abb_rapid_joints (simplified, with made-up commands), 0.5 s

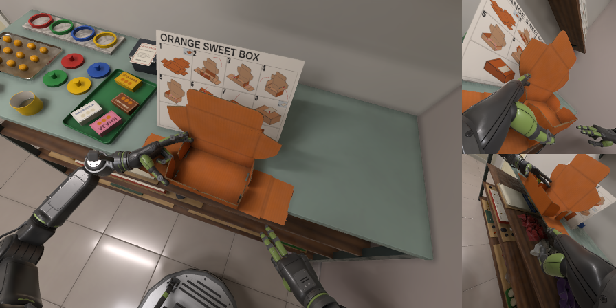R joints 28 51 -28 133 64 -70 3, 383 -131 844, 11 13 -99, 59 79 17, 58, tips 24 75 101, 27 144 97, 4 153 102, -10 37 59, -21 38 54. L joints 4 53 0 97 138 -47 -5, 466 261 921, 2 -99 -13, -98 1 -22, 96, tips 15 7 124, 27 -144 97, 5 -139 115, -10 -37 59, -21 -38 54. Torso joints 312. Base. Camera 299 24 1510, 43 18 -89, 49 -87 6
T_ROB_R: MoveAbsJ [28.0,50.8,-28.4,132.9,64.2,-69.8,2.8], v10, fine, tool0;
T_ROB_R: g_MoveTo 58.3;
T_ROB_R: Set_thumb [23.7,75.1,100.7];
T_ROB_R: Set_index [26.5,143.7,96.6];
T_ROB_R: Set_middle [4.2,153.3,101.9];
T_ROB_R: Set_ring [-9.7,37.5,59.3];
T_ROB_R: Set_little [-21.1,38.0,54.3];
T_ROB_L: MoveAbsJ [4.0,52.7,-0.3,97.1,138.0,-47.1,-4.9], v10, fine, tool0;
T_ROB_L: g_MoveTo 96.0;
T_ROB_L: Set_thumb [15.3,7.4,124.1];
T_ROB_L: Set_index [26.9,-143.8,96.7];
T_ROB_L: Set_middle [5.5,-139.0,114.6];
T_ROB_L: Set_ring [-9.6,-37.3,58.8];
T_ROB_L: Set_little [-21.0,-37.8,54.5];
Set_torso [312.3];
Set_base [0.0,0.0,0.0];

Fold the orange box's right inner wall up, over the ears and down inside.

T_ROB_R: MoveAbsJ [9.1,53.2,-24.5,132.0,55.0,-48.1,-1.3], v200, fine, tool0;
T_ROB_R: g_MoveTo 58.4;
T_ROB_R: Set_thumb [23.7,75.2,101.5];
T_ROB_R: Set_index [26.1,144.3,95.9];
T_ROB_R: Set_middle [4.2,153.0,102.2];
T_ROB_R: Set_ring [-9.9,38.0,59.4];
T_ROB_R: Set_little [-20.7,38.2,54.6];
T_ROB_L: MoveAbsJ [4.9,53.0,-2.1,95.9,137.7,-47.2,-3.0], v20, fine, tool0;
T_ROB_L: Set_thumb [15.6,6.4,124.3];
T_ROB_L: Set_index [26.8,-143.9,96.5];
T_ROB_L: Set_middle [-7.6,-136.5,115.5];
T_ROB_L: Set_ring [-9.7,-37.2,58.4];
T_ROB_L: Set_little [-20.5,-37.9,54.7];
Set_base [0.0,-0.1,0.0];
